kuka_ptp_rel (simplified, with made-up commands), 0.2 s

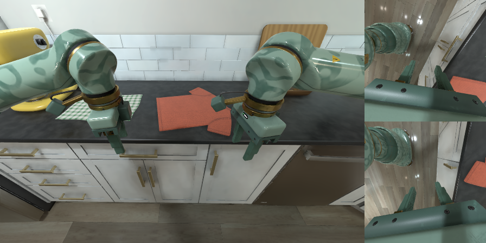R joints 111 43 -87 121 -115 118 -62, 397 -158 320, 0 -1 -100, 98 19 0, 49. L joints 102 42 -76 116 -127 130 130, 417 166 321, -1 0 -100, 98 19 -1, 50. Torso joints 308. Base. Head 0 40. Camera 163 0 603, 77 0 -64, 0 -100 0

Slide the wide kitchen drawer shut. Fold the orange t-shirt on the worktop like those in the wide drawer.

R: PTP_REL {A1 0.02, A2 -0.04, A3 0.02, A4 0.04, A5 0.00, A6 0.02, A7 0.07}
L: PTP_REL {A1 -0.01, A2 0.06, A3 0.03, A4 0.08, A5 0.01, A6 0.00, A7 0.01}
SET_base({forward 23.3, left -7.3, turn_left 0.00})
